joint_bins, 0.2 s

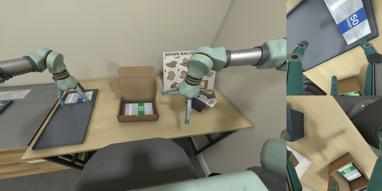R joints 123 52 -121 126 -103 90 113, 394 -254 138, 0 0 -100, -29 96 0, 142, tips 0 -109 127, 96 55 128, -95 55 129. L joints 107 46 -114 84 -106 96 5, 549 328 108, -1 -1 -100, 100 0 -1, 142, tips 0 81 146, 70 -40 147, -70 -40 147. Torso joints 294. Base. Camera 106 -11 531, 69 -9 -72, -13 -99 0

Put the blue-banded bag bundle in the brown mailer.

128 128 128 128 128 128 128 255 128 128 128 128 128 128 128 128 128 118 116 127 77 135 129 97 255 128 128 128 128 128 128 128 128 128 128 128 128 128
